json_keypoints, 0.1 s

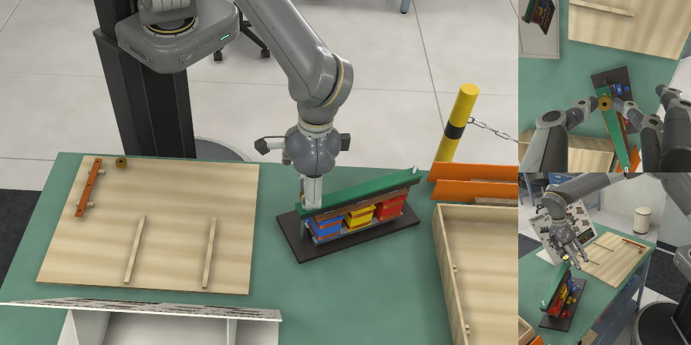R 684 -175 984, 0 0 -100, -74 68 0, 20, tips 0 -23 175, 30 95 176, 0 20 177, -30 95 176. Base. Camera 1080 -723 1795, -46 48 -75, 72 70 1
{"arm": {"points": [684.4, -174.8, 1103.6, 699.2, -188.4, 983.6, 669.8, -161.5, 983.5], "thumb": [0.0, -22.9, 175.2], "index": [30.3, 94.8, 176.1], "middle": [0.0, 20.3, 177.1], "ring": [-30.3, 95.2, 176.0]}, "base": [0.0, 0.0, 0.000]}

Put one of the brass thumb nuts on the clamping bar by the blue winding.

{"arm": {"points": [684.5, -174.8, 1100.9, 693.8, -183.4, 980.9, 675.4, -166.5, 980.9], "thumb": [0.0, 0.2, 165.6], "index": [30.3, 94.9, 176.0], "middle": [0.0, -13.9, 160.3], "ring": [-30.3, 95.1, 176.1]}}
